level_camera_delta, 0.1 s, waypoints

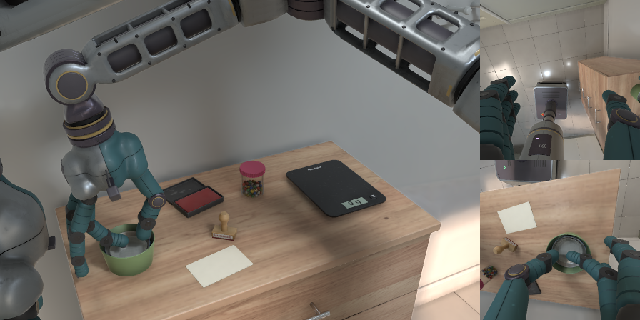R -220 639 811, 18 98 7, -92 19 -35, 16, tips 0 -16 233, 37 116 235, 0 28 232, -37 116 235. L -227 441 324, 0 100 0, -26 0 97, 202, tips 0 120 232, 37 -117 234, 0 -117 234, -37 -117 234. Camera 713, 0 50 86, 100 1 0

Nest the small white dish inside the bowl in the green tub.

R500499500499500501515t500499499i500500500m500515503r500500500 L500500500500500500500
